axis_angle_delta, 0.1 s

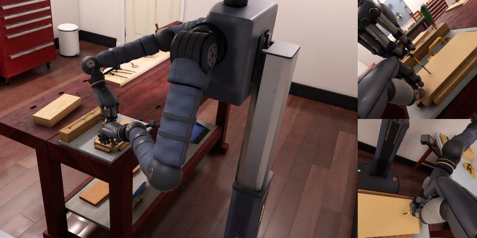R 463 52 112, -4 -6 -100, -92 40 2, 0, tips 14 40 125, 22 50 125, 4 54 126, -13 53 122, -28 50 110. L 432 100 38, 36 -13 -92, -87 31 -38, 1, tips 15 -40 124, 21 -55 126, 4 -55 125, -12 -56 122, -28 -58 109. Base. Camera -295 1071 848, 36 -79 -50, -89 -46 7

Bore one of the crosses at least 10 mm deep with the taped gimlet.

right position: -0.4 0.2 0.0; rotation: -0.03 -0.05 -1.00 27.5; thumb: 0.7 4.0 -2.6; index: -0.3 -2.3 -1.3; middle: 0.1 -1.3 -0.7; ring: 0.1 -0.7 -0.3; little: 0.0 -0.1 0.0
left position: -0.2 0.1 -0.8; rotation: 0.60 0.79 0.06 0.8; gripper: 1.9; thumb: -0.1 1.8 0.3; index: 0.0 0.0 0.0; middle: 0.0 0.0 0.0
base: 0.0 0.0 0.0
